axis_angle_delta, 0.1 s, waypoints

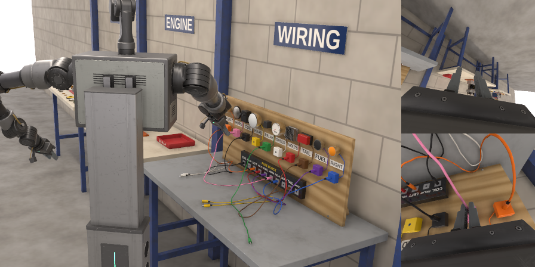R 765 -336 203, 36 -51 -78, 81 59 -1, 5. L 380 490 137, 69 -18 -70, 26 97 0, 30. Base. Camera -1596 -482 865, 96 12 -27, 13 -99 3

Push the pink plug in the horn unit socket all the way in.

right position: 0.1 -0.4 -0.2; rotation: -0.55 -0.81 -0.20 1.5; gripper: 0.0
left position: 0.4 -0.3 0.0; rotation: 0.73 0.54 0.42 0.4
base: 0.0 0.0 -0.1
